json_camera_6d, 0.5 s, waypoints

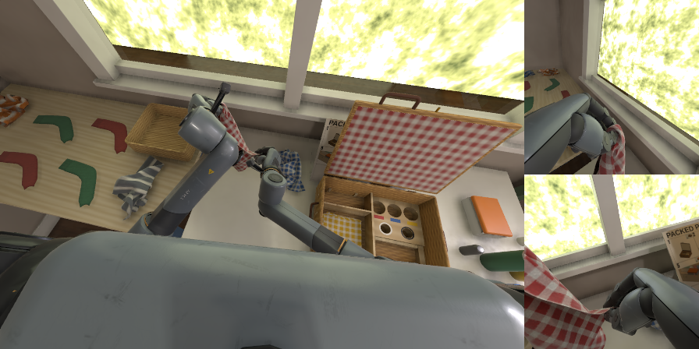R -18 -74 746, -57 -15 81, 66 -67 33, 0, tips 17 43 122, 24 54 124, 6 49 122, -14 42 56. L -128 -198 581, 39 -22 90, 84 49 -24, 0, tips 17 -48 120, 24 -58 125, 6 -48 122, -14 -43 56. Base. Head 6 63. Camera 1602, 0 -46 -89
{"right": {"position": [-0.018, -0.074, 0.746], "rotation": [-0.494, -0.723, -0.482, 0.660, -0.673, 0.334], "gripper": 0.000, "thumb": [0.017, 0.043, 0.122], "index": [0.024, 0.054, 0.124], "middle": [0.006, 0.049, 0.122], "ring": [-0.014, 0.042, 0.056]}, "left": {"position": [-0.128, -0.198, 0.581], "rotation": [0.387, -0.843, -0.373, 0.837, 0.491, -0.241], "gripper": 0.000, "thumb": [0.017, -0.048, 0.120], "index": [0.024, -0.058, 0.125], "middle": [0.006, -0.048, 0.122], "ring": [-0.014, -0.043, 0.056]}, "base": [0.000, 0.000, 0.000], "head": [0.101, 1.098]}

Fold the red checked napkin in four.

{"right": {"position": [-0.005, -0.066, 0.726], "rotation": [-0.591, -0.659, -0.466, 0.538, -0.752, 0.381], "gripper": 0.000, "thumb": [0.021, 0.071, 0.107], "index": [0.023, 0.037, 0.116], "middle": [0.006, 0.038, 0.115], "ring": [-0.013, 0.043, 0.057]}, "left": {"position": [-0.139, -0.185, 0.584], "rotation": [0.564, -0.729, -0.389, 0.643, 0.683, -0.347], "gripper": 0.000, "thumb": [0.021, -0.071, 0.108], "index": [0.022, -0.038, 0.117], "middle": [0.006, -0.038, 0.116], "ring": [-0.013, -0.043, 0.057]}, "base": [0.000, 0.000, 0.000], "head": [0.100, 1.098]}
